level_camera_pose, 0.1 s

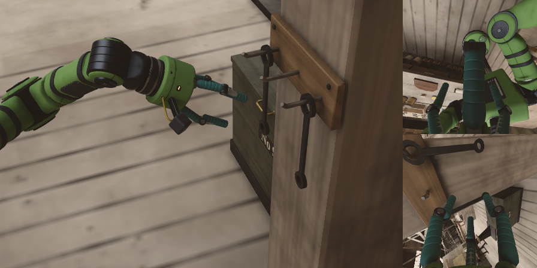R 25 630 840, 84 52 18, -38 78 -49, 60. L -483 510 971, 0 100 0, 90 0 -43, 102. Camera 1940, -2 64 77, 100 4 0
R506658460584552518462578451060 L379628493500600500590500457102

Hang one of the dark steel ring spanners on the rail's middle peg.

R509661468587541527479581445060
